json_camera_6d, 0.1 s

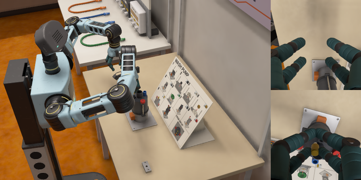R -23 3 1681, 4 81 59, -54 -48 69, 0, tips 19 -5 129, 19 5 129, -19 11 131, -19 -14 130. L -107 -136 1896, 4 78 62, 95 -23 22, 32, tips 19 24 131, 19 -24 131, -19 -25 131, -19 25 131. Base. Camera 1277, -4 -78 -62
{"right": {"position": [-0.023, 0.003, 1.681], "rotation": [-0.840, 0.346, -0.419, -0.542, -0.481, 0.689], "gripper": 0.000, "thumb": [0.019, -0.005, 0.129], "index": [0.019, 0.005, 0.129], "middle": [-0.019, 0.011, 0.131], "ring": [-0.019, -0.014, 0.130]}, "left": {"position": [-0.107, -0.136, 1.896], "rotation": [-0.310, -0.583, 0.751, 0.950, -0.225, 0.217], "gripper": 0.032, "thumb": [0.019, 0.024, 0.131], "index": [0.019, -0.024, 0.131], "middle": [-0.019, -0.025, 0.131], "ring": [-0.019, 0.025, 0.131]}, "base": [0.000, 0.000, 0.000]}

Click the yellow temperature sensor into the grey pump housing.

{"right": {"position": [-0.024, 0.002, 1.700], "rotation": [-0.839, 0.353, -0.414, -0.542, -0.486, 0.685], "gripper": 0.000, "thumb": [0.019, 0.007, 0.123], "index": [0.019, -0.015, 0.118], "middle": [-0.019, -0.012, 0.118], "ring": [-0.019, 0.008, 0.119]}, "left": {"position": [-0.106, -0.136, 1.896], "rotation": [-0.310, -0.583, 0.751, 0.950, -0.225, 0.217], "gripper": 0.032, "thumb": [0.019, 0.024, 0.132], "index": [0.019, -0.024, 0.131], "middle": [-0.019, -0.024, 0.131], "ring": [-0.019, 0.024, 0.131]}, "base": [0.000, 0.000, 0.000]}
